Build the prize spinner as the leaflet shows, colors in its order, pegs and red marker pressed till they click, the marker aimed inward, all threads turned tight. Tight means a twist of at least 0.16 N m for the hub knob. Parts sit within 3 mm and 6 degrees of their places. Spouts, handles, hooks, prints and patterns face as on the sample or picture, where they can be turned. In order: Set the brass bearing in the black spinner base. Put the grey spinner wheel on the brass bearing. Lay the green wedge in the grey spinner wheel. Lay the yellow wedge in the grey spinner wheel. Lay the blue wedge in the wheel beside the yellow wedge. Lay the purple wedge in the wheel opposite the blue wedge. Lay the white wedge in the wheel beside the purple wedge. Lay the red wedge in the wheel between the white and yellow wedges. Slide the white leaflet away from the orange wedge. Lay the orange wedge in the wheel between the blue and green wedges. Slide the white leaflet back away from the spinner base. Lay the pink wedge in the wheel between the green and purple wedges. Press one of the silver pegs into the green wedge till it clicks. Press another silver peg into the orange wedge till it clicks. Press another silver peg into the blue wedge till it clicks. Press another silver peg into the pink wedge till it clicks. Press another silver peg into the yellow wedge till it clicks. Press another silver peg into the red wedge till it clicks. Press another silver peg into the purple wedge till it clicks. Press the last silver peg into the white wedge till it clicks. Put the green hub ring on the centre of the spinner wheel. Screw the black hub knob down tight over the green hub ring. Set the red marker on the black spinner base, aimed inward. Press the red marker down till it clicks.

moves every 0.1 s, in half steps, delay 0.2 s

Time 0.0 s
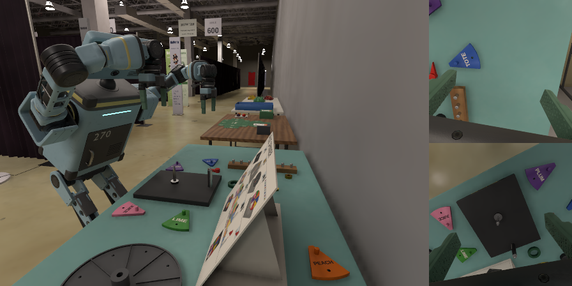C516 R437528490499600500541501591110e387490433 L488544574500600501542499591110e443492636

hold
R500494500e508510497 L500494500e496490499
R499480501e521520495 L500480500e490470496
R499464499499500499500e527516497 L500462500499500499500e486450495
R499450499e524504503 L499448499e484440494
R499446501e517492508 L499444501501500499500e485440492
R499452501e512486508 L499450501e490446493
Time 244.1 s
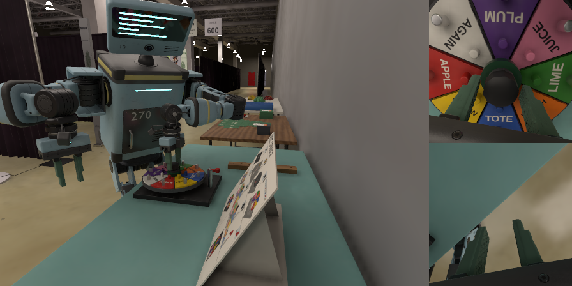C516 R400569399500600500433500426032e325516420 L457585471502600500522500598052e519533515

L500500500499476501460
L500500500499492501490
L500500500500498500490
L500500500500500500490
hold
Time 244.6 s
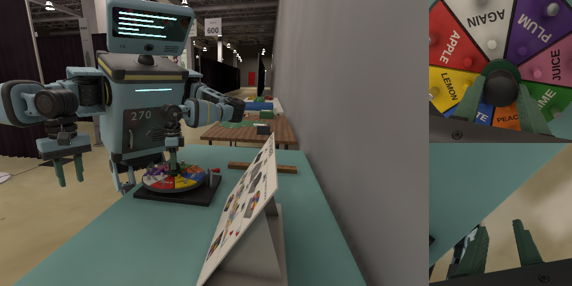C516 R400569399500600500433500426032e325516420 L457585471502600500489500599040e519534515

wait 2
L500502500500530500500
L500502500500560500500
L500502500500586500500e504480496
L500502500500602500500
L500502500500610500500
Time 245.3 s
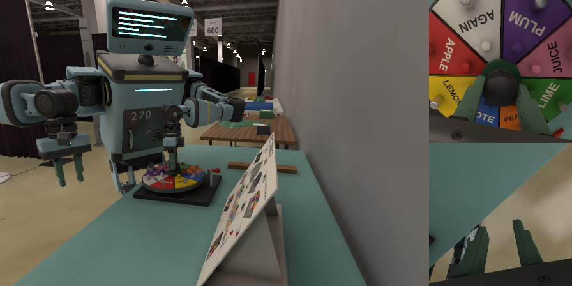C516 R400569399500600500433500426032e325516420 L457585471502600500519500598040e520532515

L500502500500614500500
L500502500500612500500e503478497
L500502500500612500500
L500502500500612500500
L500502500500612500500
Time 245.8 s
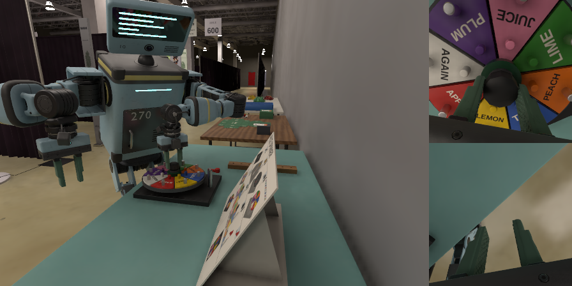C516 R400569399500600500433500426032e325516420 L457585471502600499594499534040e520526514

L500502500500612500500e503482497
L500502500500612500500
L500502500500614500500
L500502500500614500500
L500502500500612500500e501484499
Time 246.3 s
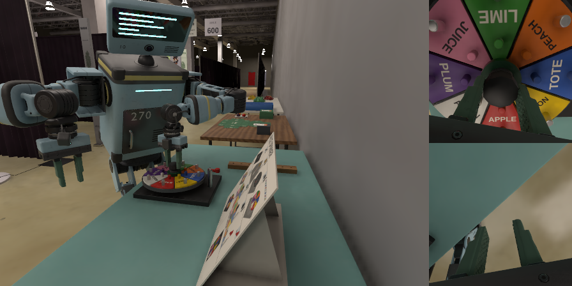C516 R400569399500600500433500426032e325516420 L456585471501600499576499435040e521523513

L500502500500612500500
L500502500500612500500
L500502500500612500500
L501502499500612500500e499486499
L501502499500612500500
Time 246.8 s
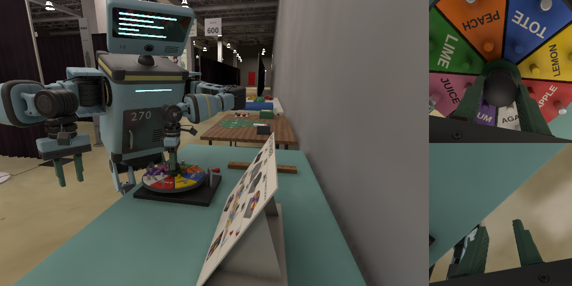C516 R400569399500600500433500426032e325516420 L456585471501600500470500405040e520519512

L501502499500612500500
L501502499500612500500
L501502499500614500500e500488497
L501502499500612500500
L501502499500614500500
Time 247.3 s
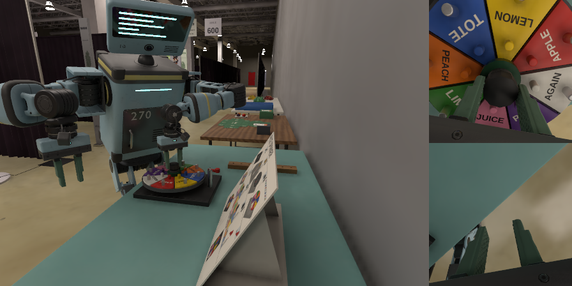C516 R400569399500600500433500426032e325516420 L456585471501600500405501468040e520516512

L501502499500610500500e499490499
L501502499500598500500
L500502500500582500512
L500502500500552500500
L499500499500524500500
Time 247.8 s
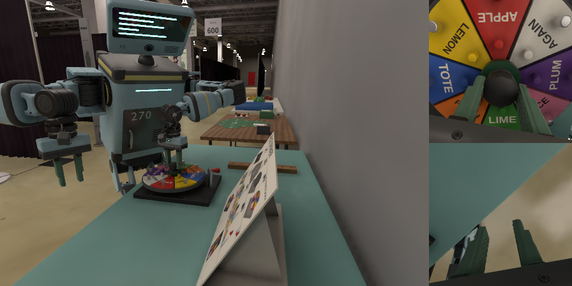C516 R400569399500600500433500426032e325516420 L457585472502600500421501561040e520514511

hold
L500500500
hold
L500500500500500500500
hold
L500500500
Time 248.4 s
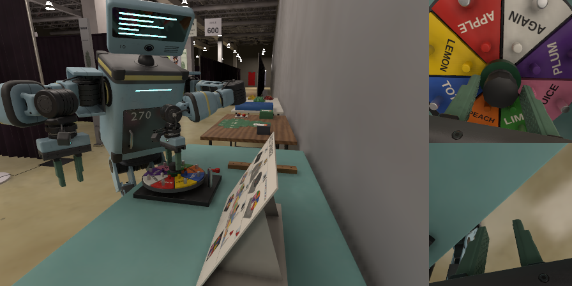C516 R400569399500600500433500426032e325516420 L457585471502600500432501574052e520514511

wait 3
L500500500500472500500
L500500500500440500500
L500500500500414500500e501502501
L500500500500398500500
L500500500500388500500
L500500500500388500500e503506503
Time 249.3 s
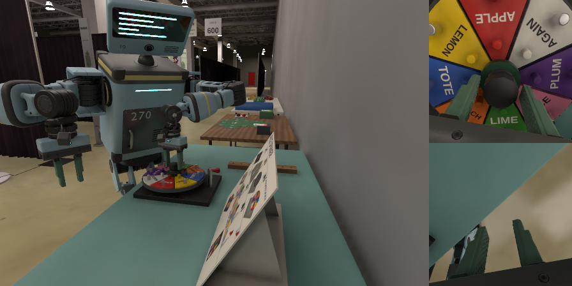C516 R400569399500600500433500426032e325516420 L457585471502600500403501523052e520515512

L500500500500388500500
L500500500500390500500
L500500500500388500500
L500500500500388500500e501506501
L500500500500388500500
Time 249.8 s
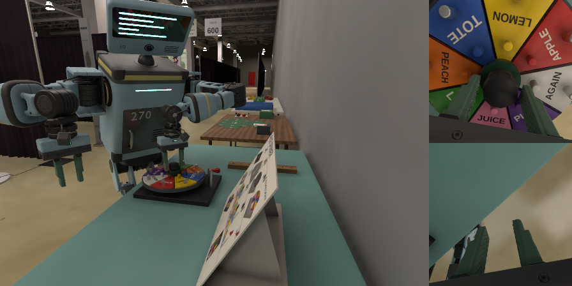C516 R400569399500600500433500426032e325516420 L456585471501600500425501434052e520518512

L500500500500386500500
L500500500500386500500
L500500500500388500500e500508503
L500500500500386500500
L500500500500386500500
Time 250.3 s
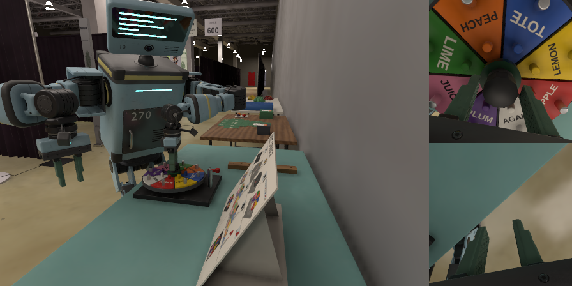C516 R400569399500600500433500426032e325516420 L457585471501600499520499402052e521521513

L500502500500388500500e501514501
L500500500500388500500
L500500500500388500500
L500500500500388500500e500512503
L500500500500388500500
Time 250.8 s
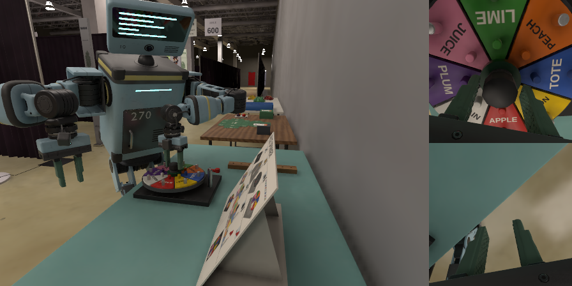C516 R400569399500600500433500426032e325516420 L457585471502600499595498469052e520525514

L500500500500388500500
L500500500499388501500e499518504
L500500500499386501500
L500500500500386500500
L500500500500390500500e496516502
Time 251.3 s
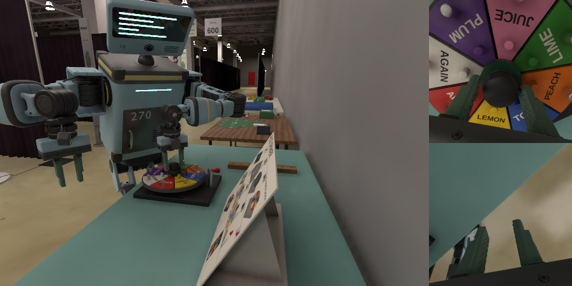C516 R400569399500600500433500426032e325516420 L457585471502600499574499568052e520529515

L500500500500400500500
L500500500500420500460
L500502500500450500460
L500500500500478500460
L500500500500492500490
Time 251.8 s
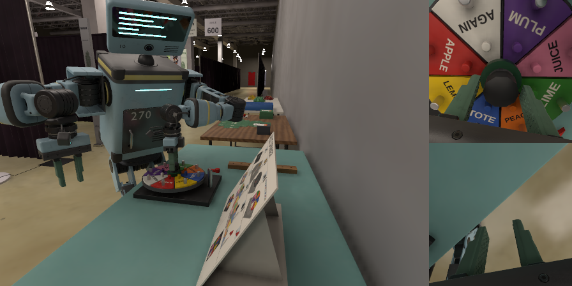C516 R400569399500600500433500426032e325516420 L457585471502600500494500600042e519534515

L500500500500498500490
L500500500500500500490
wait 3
L500500500500528500500
L500500500500560500500e504484496
L500500500500586500500
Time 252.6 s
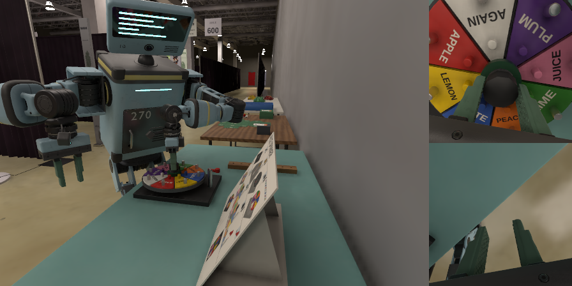C516 R400569399500600500433500426032e325516420 L457585471502600500496500600041e519534515

L500500500500602500500
L500500500500610500500e503478497
L499500501500614500500
L499500501500614500500
L499500501500612500500
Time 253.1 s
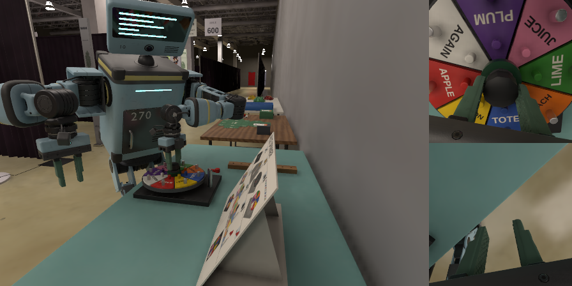C516 R400569399500600500433500426032e325516420 L457585471502600499579499562041e520528514

L499500501500614500500e503478497
L500500500500614500500
L500500500500614500500
L500500500500614500500
L501500501500612500500e501482499
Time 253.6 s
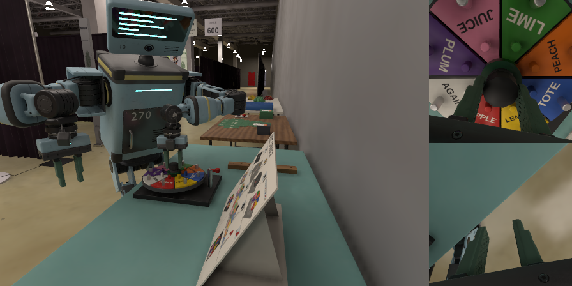C516 R400569399500600500433500426032e325516420 L456585471501600499596498472041e521524513

L501500501500612500500
L501500501500612500500
L501500501500614500500
L501500501500612500500e498484496
L500500500500614500500
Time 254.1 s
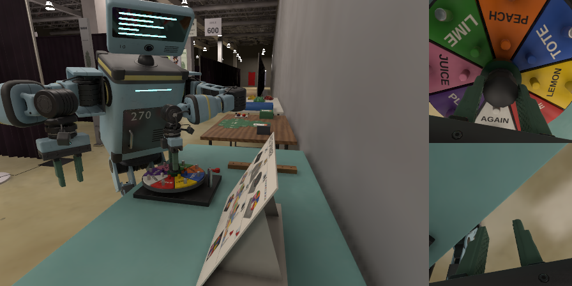C516 R400569399500600500433500426032e325516420 L456585471501600499524499403041e521521513

L500500500500614500500
L501500499500612500500
L501500499500612500500e499486499
L501500499500612500500
L501500499499614499500
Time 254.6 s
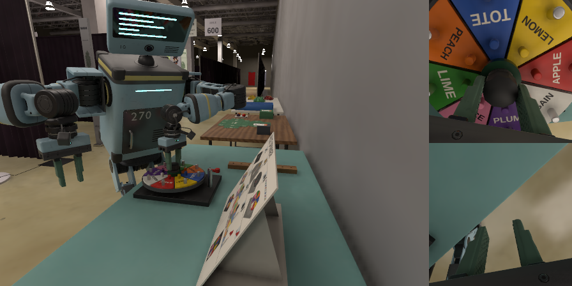C516 R400569399500600500433500426032e325516420 L456585472501600500427501432041e520517512

L501500499500614500500
L501500499500612500500e496486496
L501500499500610500500
L501500499500598500500
L499500499499580501511
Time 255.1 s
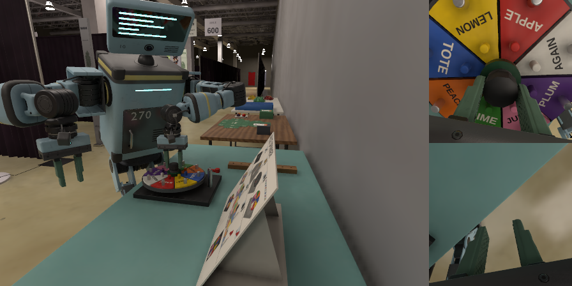C516 R400569399500600500433500426032e325516420 L457585472502600501405501530041e520515512

L499500499499552501500
L500500500500524500500
hold
L500500500500502500500
hold
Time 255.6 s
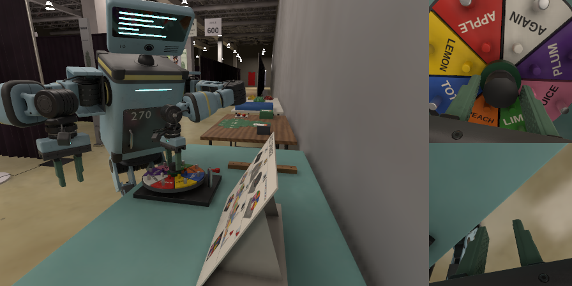C516 R400569399500600500433500426032e325516420 L457585471502600500432501573052e520514512

hold
hold
hold
L500500500500472500500
L500500500500440500500e500498500
L500500500500414500500
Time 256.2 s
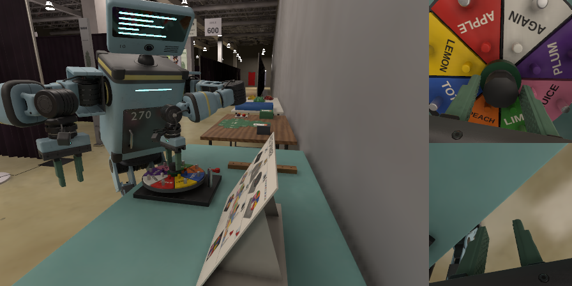C516 R400569399500600500433500426032e325516420 L457585471502600500427501568052e520515512

L500500500500396500500
L500500500500390500500e501508501
L500500500500390500500
L500500500500386500500
L500500500500386500500e501508501
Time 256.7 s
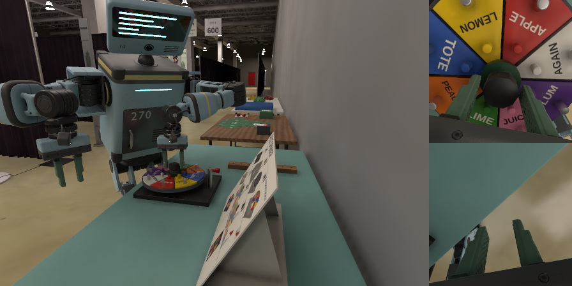C516 R400569399500600500433500426032e325516420 L457585471501600500402501482052e520516512

L500500500500388500500
L500500500500388500500
L500500500500386500500e501508501
L500500500501386501500
L500500500501388501500
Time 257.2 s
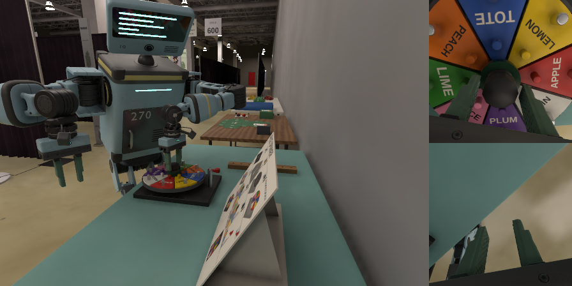C516 R400569399500600500433500426032e325516420 L457585471501600499478500402052e520519513

L500500500500388500500e500510503
L500500500500388500500
L500500500500386500500
L500502500500388500500e500512500
L500500500500388500500
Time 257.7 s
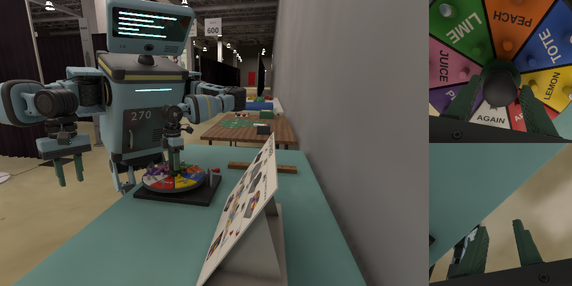C516 R400569399500600500433500426032e325516420 L457585471501600499567499426052e521523513

L500500500500388500500
L500500500500386500500
L500500500500388500500e499512501
L500500500500388500500
L500500500500386500500
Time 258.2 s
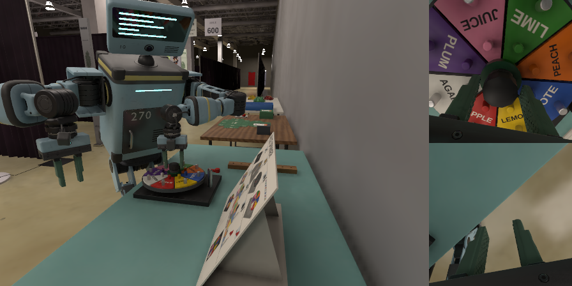C516 R400569399500600500433500426032e325516420 L457585471502600499598498521052e520526514

L500502500499388501500e499518504
L500500500500388500500
L500500500500390500500
L499500501500402500500
L500500500499418501460e499512504
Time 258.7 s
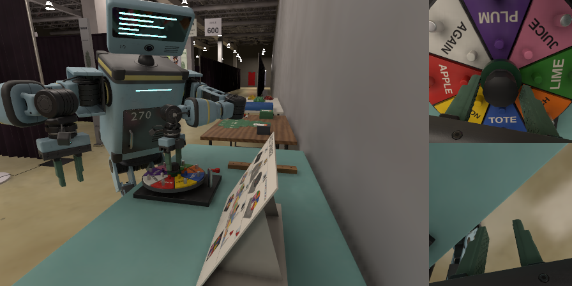C516 R400569399500600500433500426032e325516420 L457585471502600499530500595052e520532515

L500500500500450500460
L500500500500478500460
L500502500500492500490
L500502500500498500490
L500502500500500500490
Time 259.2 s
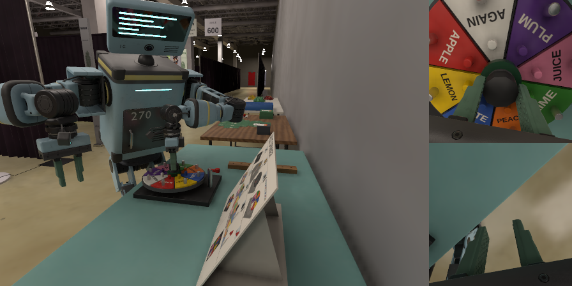C516 R400569399500600500433500426032e325516420 L457585471502600499488501599041e519534515

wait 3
L500502500500530500500
L500502500500560500500
L500502500500588500500
L500502500500604500500e504478496
L500502500500612500500
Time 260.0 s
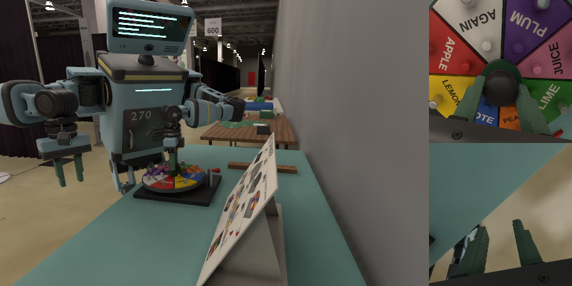C516 R400569399500600500433500426032e325516420 L457585471502600499517500599041e520532515

L500502500500614500500
L500502500500614500500
L500502500500612500500e501478496
L500502500500612500500
L500502500500612500500
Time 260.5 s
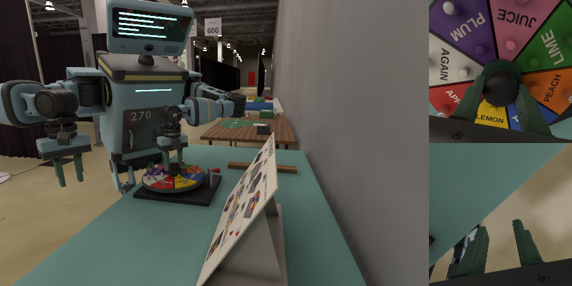C516 R400569399500600500433500426032e325516420 L457585471502600499594499534041e521526514

L500502500500612500500
L500502500500614500500e500482497
L500502500499614499500
L501502501499612499500
L501502501500614500500
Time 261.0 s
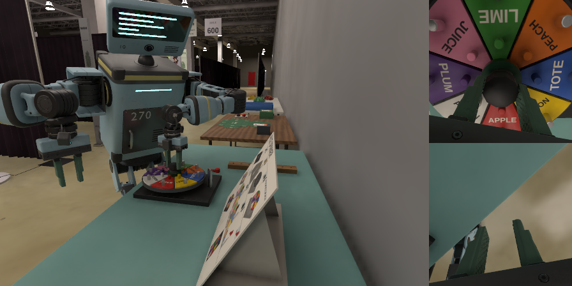C516 R400569399500600500433500426032e325516420 L456585471501600499569499428041e521522513

L501502501500614500500e500484497
L500502500499612499500
L500502500499612499500
L500502500500612500500
L501502499500614500500e499488499
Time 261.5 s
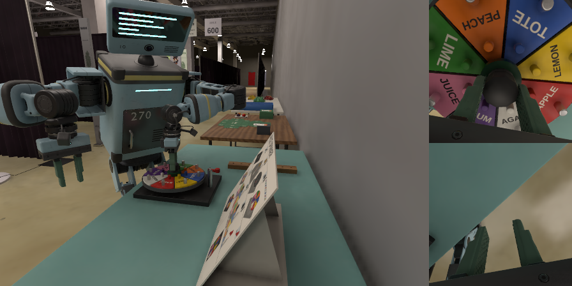C516 R400569399500600500433500426032e325516420 L456585471501600500481500402041e520519512

L501502499499614501500
L501502499499612501500
L501502499500612500500e500490497
L501502499500614500500
L500502500499614501500
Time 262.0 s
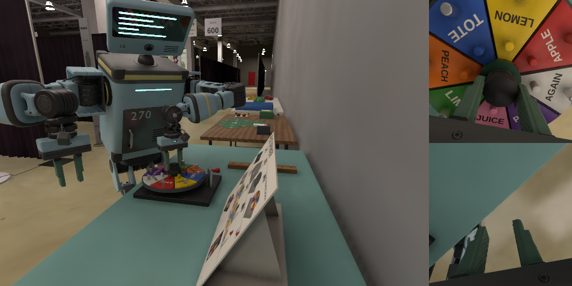C516 R400569399500600500433500426032e325516420 L456586472501600501405502468041e520516512

L500502500499610501500e499490499
L500502500500598500500
L500502500500582500511
L500502500500552500500
L499500499500524500500
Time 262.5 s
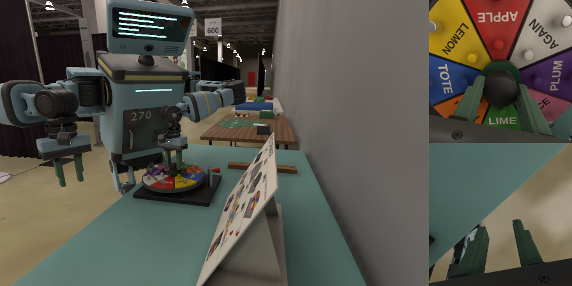C516 R400569399500600500433500426032e325516420 L457586472502600500421502561041e519514511

hold
hold
L500500500
hold
hold
hold
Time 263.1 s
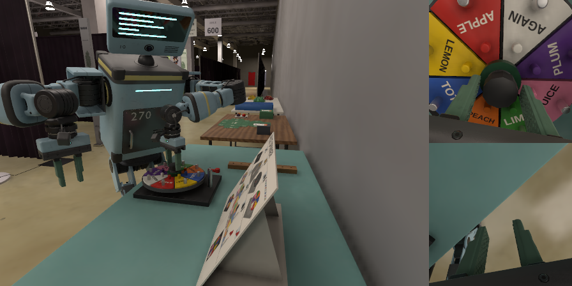C516 R400569399500600500433500426032e325516420 L457586471502600500432501574052e519514511

L500500500500474500500
L500500500500444500500
L500500500500418500500e503504503
L500500500500402500500
L500500500500394500500
L500502500500390500500e503506503
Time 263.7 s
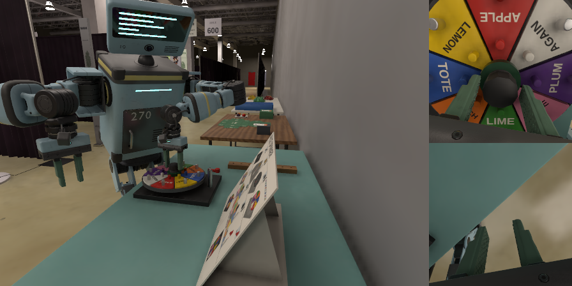C516 R400569399500600500433500426032e325516420 L456586471502600500404502526052e520515511

L500500500500392500500
L500500500500394500500
L500500500500392500500e503508503
L500500500500392500500
L500500500500392500500
